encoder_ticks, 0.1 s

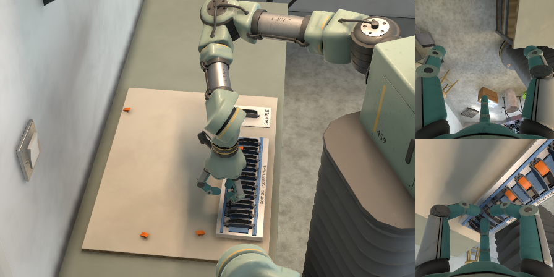R joints 79 51 -103 126 -135 91 64, 373 -222 882, -1 1 -100, -98 22 1, 19, tips 0 -18 133, 15 9 133, -15 9 133. L joints 107 47 -98 92 -117 115 -84, 523 292 1105, 0 0 -100, 0 -100 0, 142, tips 0 82 147, 71 -41 147, -71 -41 147. Torso joints 420. Base. Camera 722 750 2113, -21 -67 -71, -95 31 -1
2952,2630,874,3486,512,3084,2771,19,0,-18,133,15,9,133,-15,9,133,3262,2587,936,3097,717,3360,1094,142,0,82,147,71,-41,147,-71,-41,147,420,0,0,2048

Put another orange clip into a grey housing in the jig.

2911,2586,946,3428,497,3141,3031,19,0,-18,133,15,9,133,-15,9,133,3262,2587,936,3098,717,3360,1095,142,0,82,147,71,-41,147,-71,-41,147,420,0,0,2048
